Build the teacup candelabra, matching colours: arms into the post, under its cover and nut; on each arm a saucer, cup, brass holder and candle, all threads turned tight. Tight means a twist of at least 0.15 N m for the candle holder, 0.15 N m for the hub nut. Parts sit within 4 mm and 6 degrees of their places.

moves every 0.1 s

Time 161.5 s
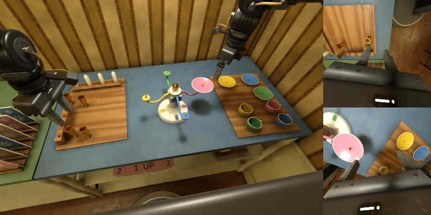C553 R566605378499600508563494577110e602517325 L427594311500600500491500400038e380495282

R547499525504512501500
R547499525504512502500
R547500526505511502500e517513495
R548500526505511502500e515514496
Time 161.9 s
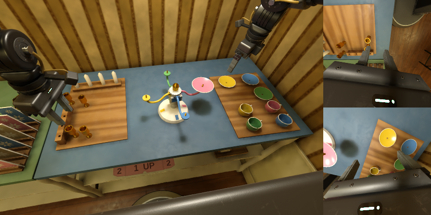C553 R587605388498599515576492565110e610521323 L427594311500600500491500400038e380495282

R547500526505512502500
R547499526505512502500
R546500525505512502500e503515503
R547502525505512502500
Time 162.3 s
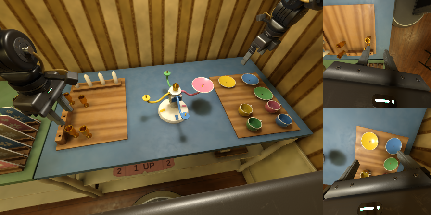C553 R607605399498598522586491550110e613527323 L427594311500600500491500400038e380495283

R546509525505513503500
R543515525505514504500
R537526522505514504500
R527536517506514504500
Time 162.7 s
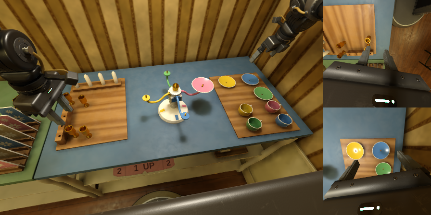C553 R624613408497596529595494531110e608537328 L427594311500600500491500400038e380495282

R517545511506514504500
R507551506505513505500
R501549503505511505500
R499540502504508504500
